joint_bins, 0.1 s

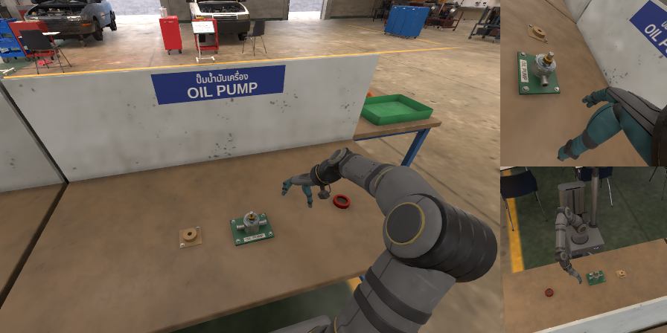R joints 74 28 51 100 16 47 -74, 480 -144 894, -1 1 -100, 81 59 -1, 81, tips 12 -8 103, 21 87 105, 6 88 105. Torso joints 450. Base. Camera 23 136 1435, 76 -20 -62, -25 -97 0

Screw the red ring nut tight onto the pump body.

125 137 121 115 124 132 129 255 128 128 128 128 128 128 128 128 128 128 128 128 128
